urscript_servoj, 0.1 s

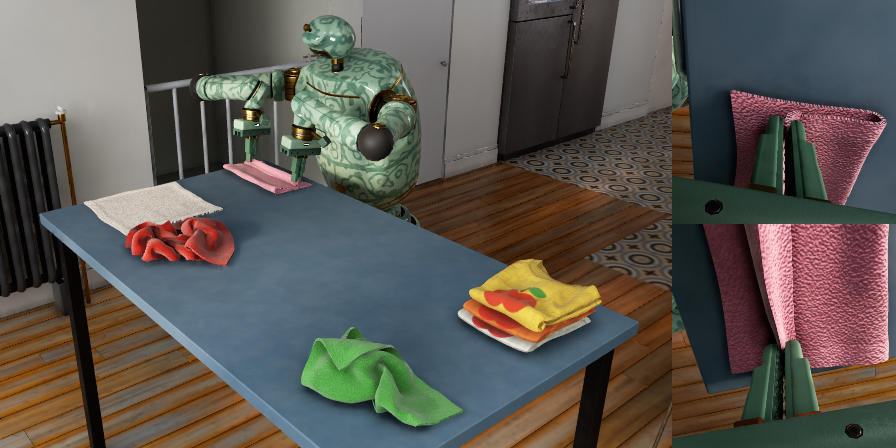R joints 109 38 -79 135 -131 118 143, 428 -115 828, 12 5 -99, 99 7 13, 4. L joints 112 41 -81 137 -129 113 144, 429 121 830, 14 -7 -99, 99 -7 15, 4. Torso joints 120. Base. Camera 1630 1733 1553, -59 -70 -40, -77 64 0
servoj([1.9085, 0.6675, -1.3828, 2.3638, -2.2860, 2.0516, 2.4888]) # right
rq_move(245) # right
servoj([1.9521, 0.7090, -1.4214, 2.3860, -2.2471, 1.9800, 2.5215]) # left
rq_move(246) # left
set_torso([0.120])
set_base([0.000, 0.000, 0.0000])

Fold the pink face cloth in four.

servoj([1.9035, 0.6700, -1.3786, 2.3644, -2.2788, 2.0503, 2.4886]) # right
rq_move(196) # right
servoj([1.9454, 0.7158, -1.4155, 2.3844, -2.2360, 1.9768, 2.5160]) # left
rq_move(197) # left
